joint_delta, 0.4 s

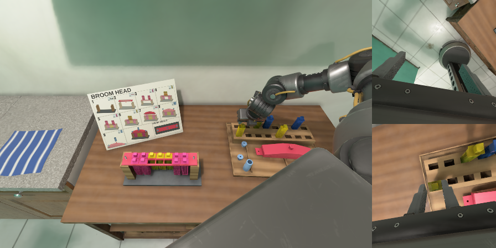R joints 85 73 -123 103 -38 -31 -36, 458 -559 165, 36 -22 -91, -53 -85 0, 31. L joints -24 128 23 114 -70 28 134, 420 473 478, 0 0 -100, 0 -100 0, 110. Torso joints 917. Base. Head -30 50. Camera 117 -38 808, 56 -32 -77, -50 -87 0

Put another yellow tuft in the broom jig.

R485492499490514499502500 B500500500
